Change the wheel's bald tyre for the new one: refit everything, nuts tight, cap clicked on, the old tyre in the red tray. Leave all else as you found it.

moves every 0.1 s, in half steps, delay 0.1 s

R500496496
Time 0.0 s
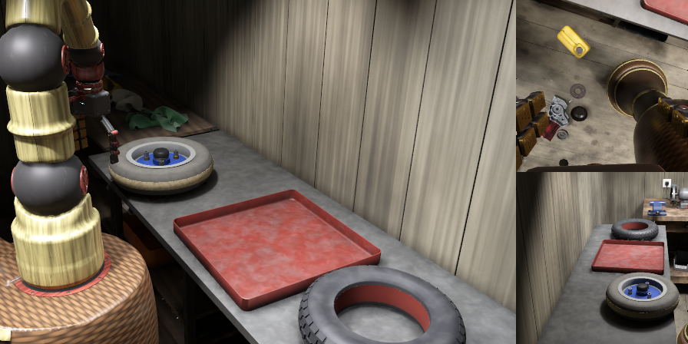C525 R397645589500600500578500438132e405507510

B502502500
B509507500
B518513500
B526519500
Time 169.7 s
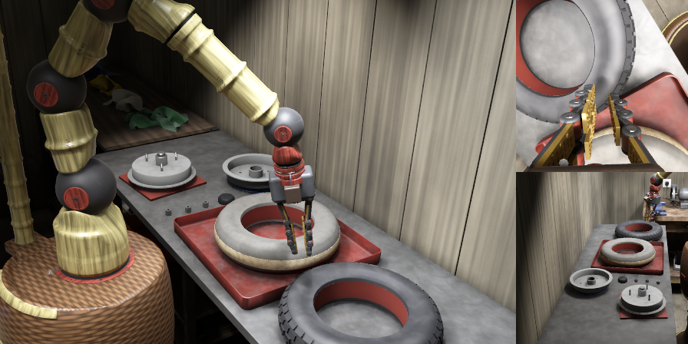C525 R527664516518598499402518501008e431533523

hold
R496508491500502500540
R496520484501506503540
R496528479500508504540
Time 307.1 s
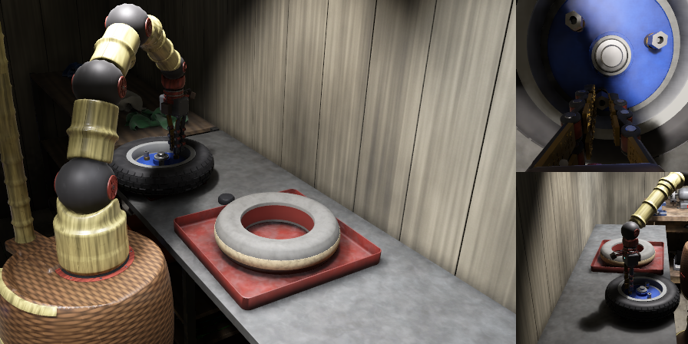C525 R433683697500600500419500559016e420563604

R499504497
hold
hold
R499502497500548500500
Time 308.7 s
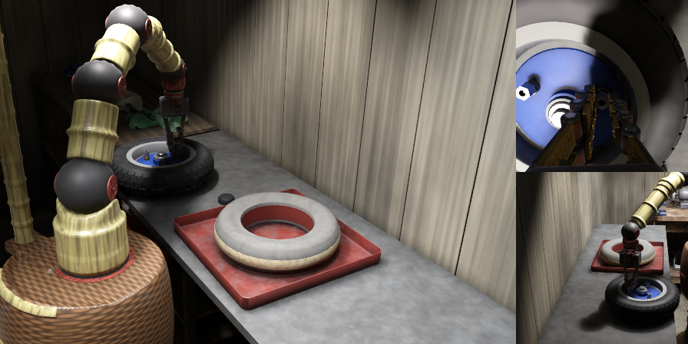C525 R433683697500600500599500510016e420564604

R500498500502618501500
R500498500502620501500
R500498500500620500500
R503498499500618500500
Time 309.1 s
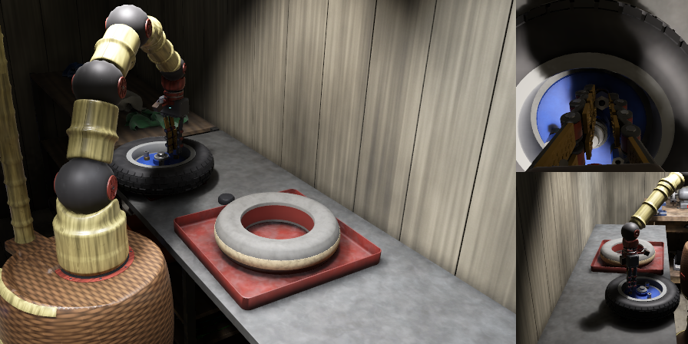C525 R433683697500600500571500430016e420564605

R503498499502618501500
R503498499500618500500
R501498498500618500500
R501498498501618498500
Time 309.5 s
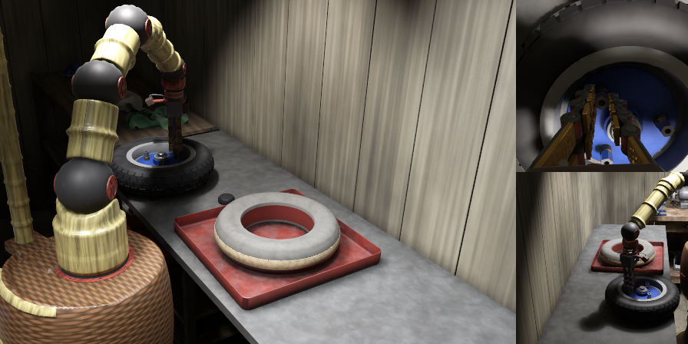C525 R433683697499600500493499400016e420564604

R501498498500618500500
R501498498500618500500
R502498497500610500510
R502498497500568500509
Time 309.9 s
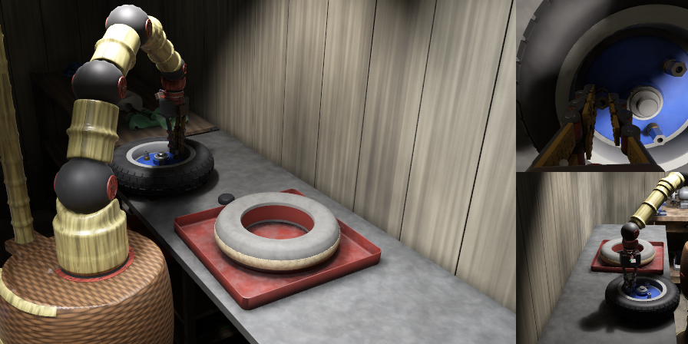C525 R433683697500600500419500442016e420564604

R502498497500524500500
hold
hold
hold
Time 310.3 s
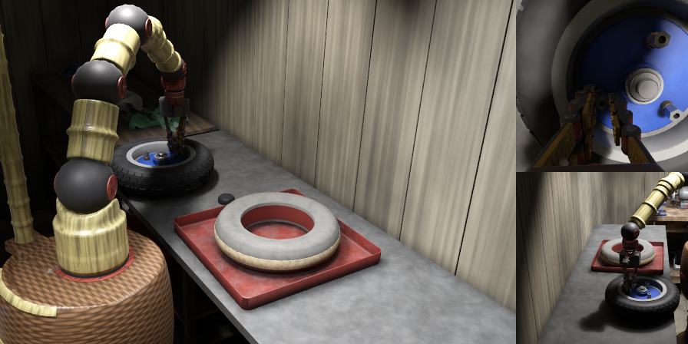C525 R433683697499600500409500459021e421564604

R499496497500492500500
R499496497501452498500
R499496497501408498500
R500498496500388500500
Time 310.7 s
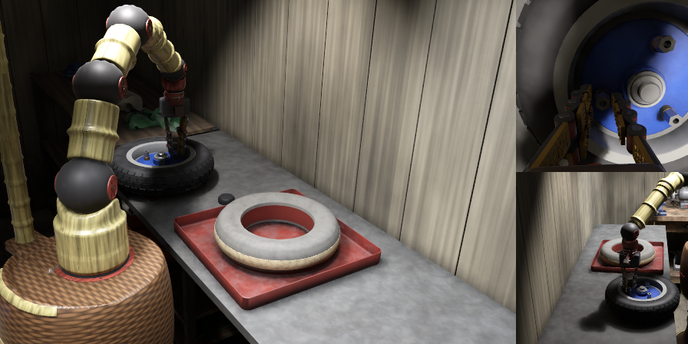C525 R433683697500600500421500438025e420564604

R500498496500384500500
R499498497500382500500
R499496497500382500500
R500496496500384500500
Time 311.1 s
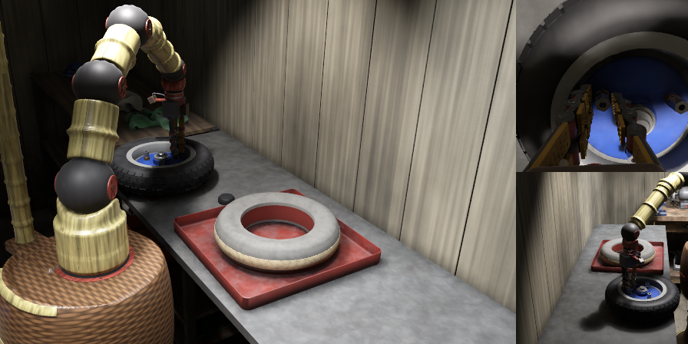C525 R433684697500600500497500400025e420564605

R500496496500384500500
R499496497500384500500
R501496498500384500500
R501496498502384501500
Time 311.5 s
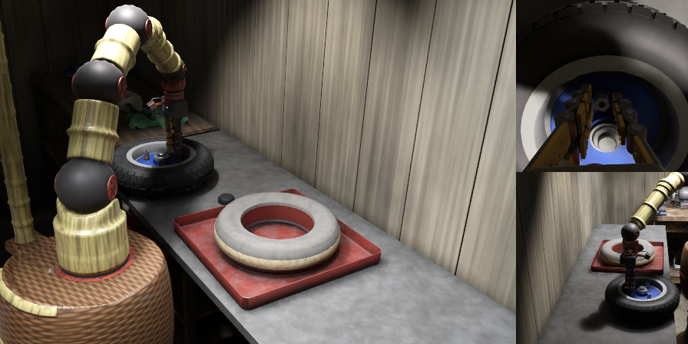C525 R433684697500600500574500433025e420564605

R500496496502382501500
R500496496500382500500
R500496496500384500500
R499496497500384500500
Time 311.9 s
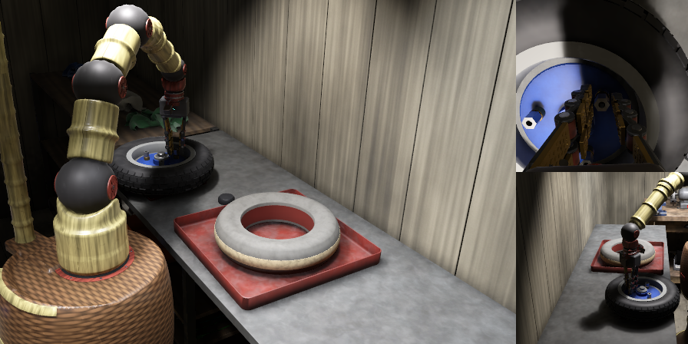C525 R433684697500600500599500514025e420564604

R501496498501384498500
R501496498501384498500
R500496496500382500500
R500496496500382500500
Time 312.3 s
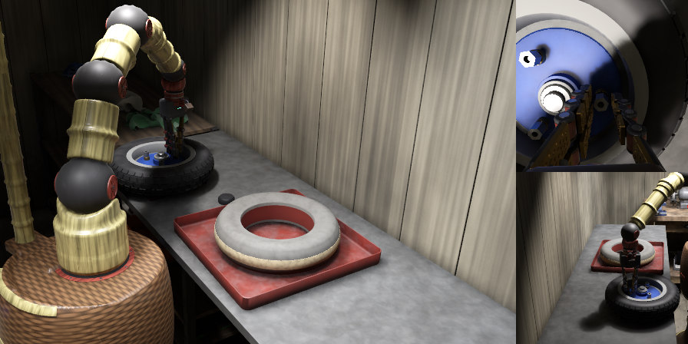C525 R433684697500600500553500585025e420564605

R499496497502384501500
R499496497502384501500
R500496496500384500500
R500496496501384498500
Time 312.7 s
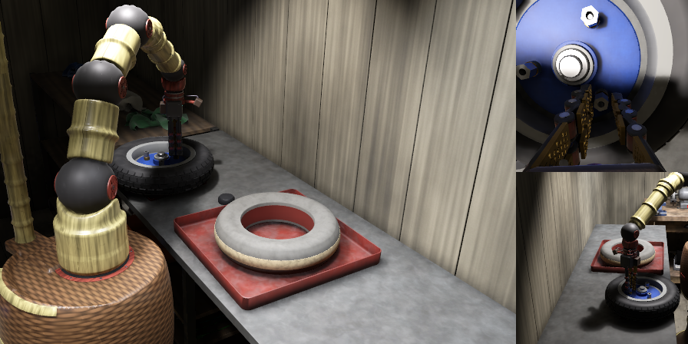C525 R433684697500600500469500595025e420564604

R499496497502392501475
R499496497500432500500
R502496497500474500500
hold
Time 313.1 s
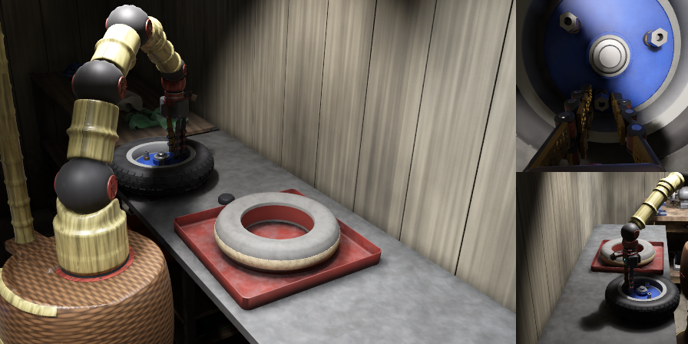C525 R433684697500600500419500559025e420564605

hold
hold
hold
hold
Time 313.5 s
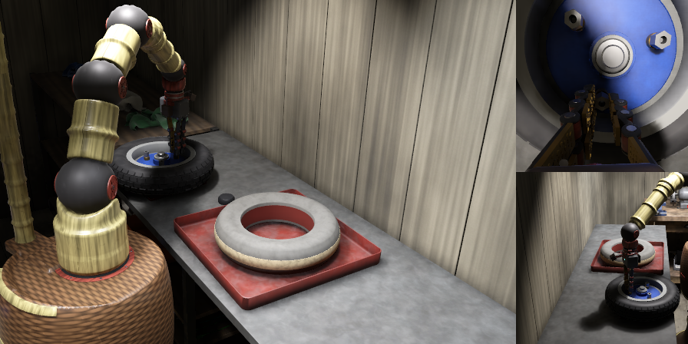C525 R433684697500600500419500558017e420564604

hold
hold
hold
hold
R499496497500548500500
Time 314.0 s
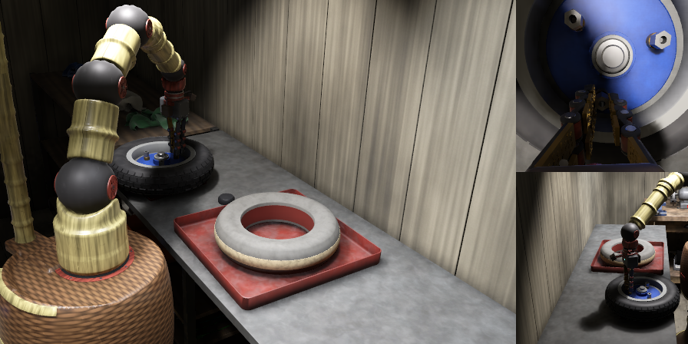C525 R433684697500600500419500558016e420564604

R499496497500598500500
R499496497500616500500
R499496497500616500500
R499496497500616500500
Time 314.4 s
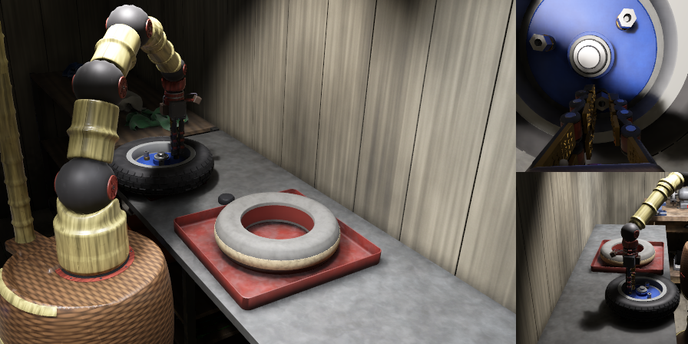C525 R433684697500600500474500596016e420564604

R499496497500616500500
R499496497500616500500
R498496499500618500500
R500496500500618500500
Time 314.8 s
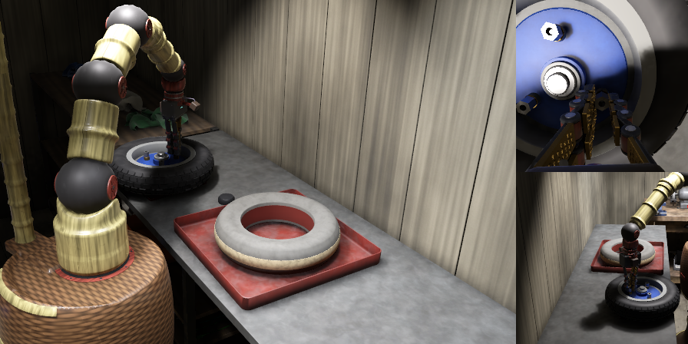C525 R433684697500600500557500582016e420564604

R500496500500616500500
R500496500500616500500
R500496500502616501500
R500496500502618501500
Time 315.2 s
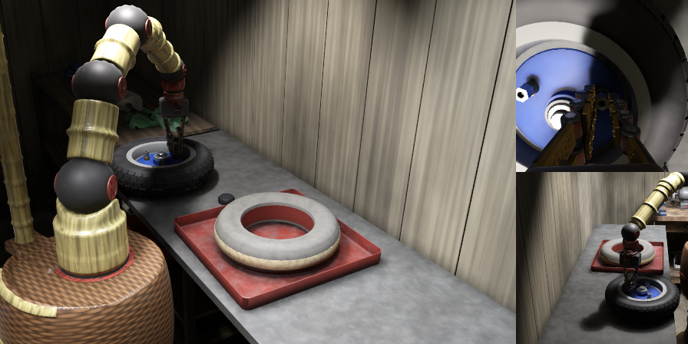C525 R433684697500600500600500510016e420564604

R500496500502618501500
R500496500502616501500
R502496501502616501500
R503496499502616501500
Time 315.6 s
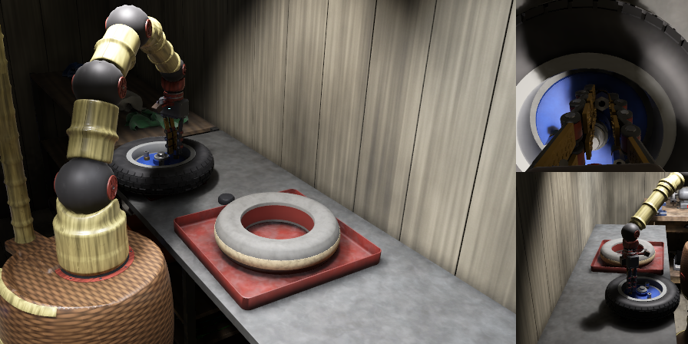C525 R433684697500600500571500430016e420564605

R503496499500618500500
R503496499500618500500
R503496499502616501500
R503496499500616500500
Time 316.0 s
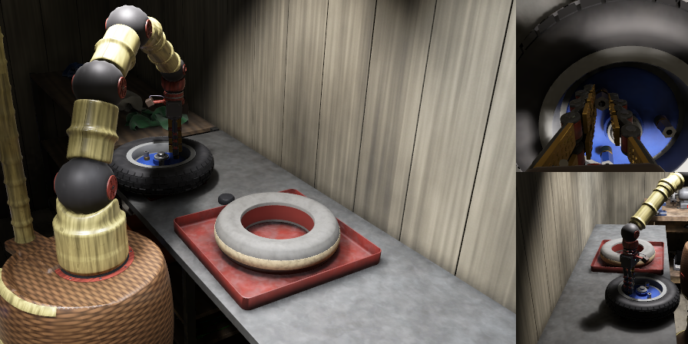C525 R433684697500600500492500400016e420564605

R501496498500618500500
R501496498501618498500
R502496497500608500510
R502496497500568500509
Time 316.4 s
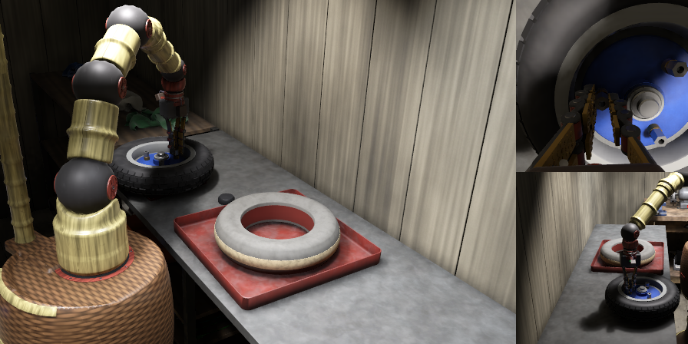C525 R433684697500600500419500442016e420564605

hold
hold
R502496497500500500500
hold
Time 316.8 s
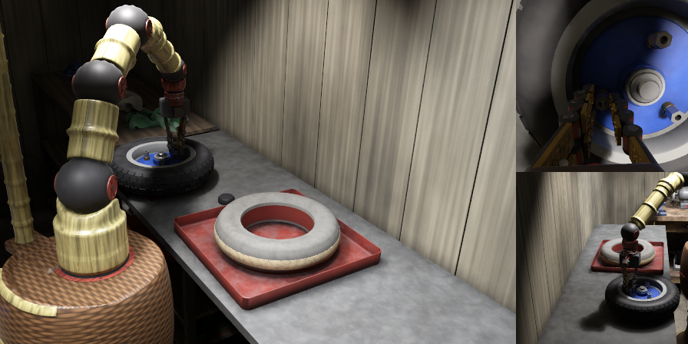C525 R433684697500600500409500459025e420564605

R499496497500492500500
R499496497501452498500
R499496497501408498500
R499494497500386500500
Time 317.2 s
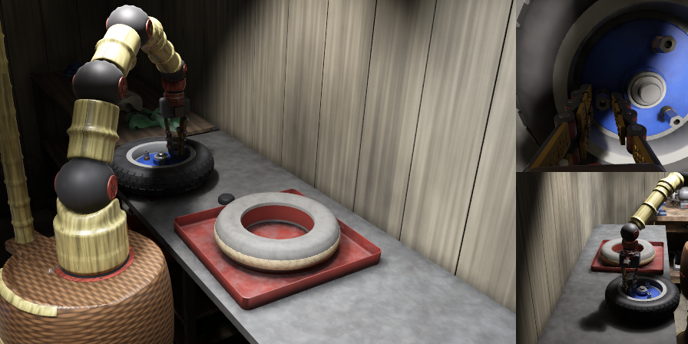C525 R433684697500600500421500438025e420564604

R500494496500384500500
R500494496500384500500
R500496496500384500500
R499496497500382500500
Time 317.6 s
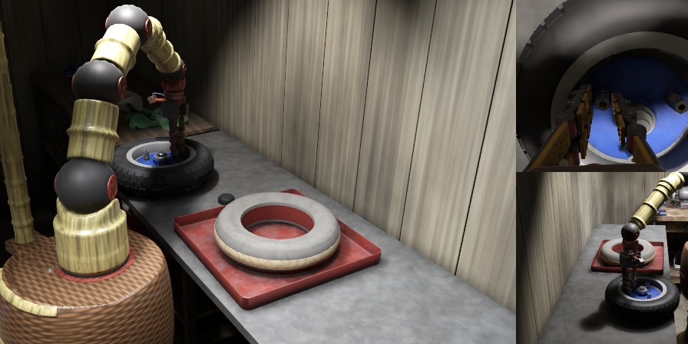C525 R433684697500600500496500400025e420564604

R499496497500382500500
R499496497500384500500
R502496497500384500500
R502496497500384500500
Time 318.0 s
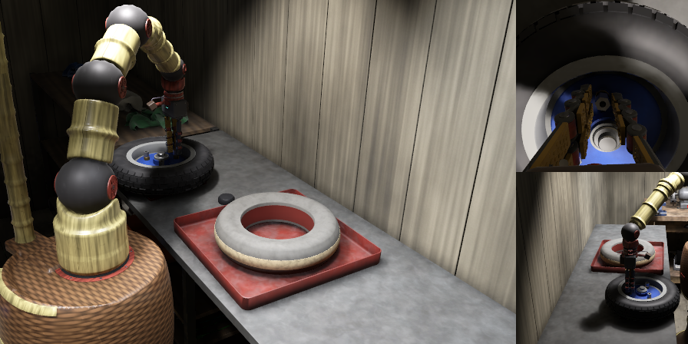C525 R433684697500600500574500433025e420564604

R500496496500384500500
R499496497500384500500
R499496497500382500500
R500496496500382500500
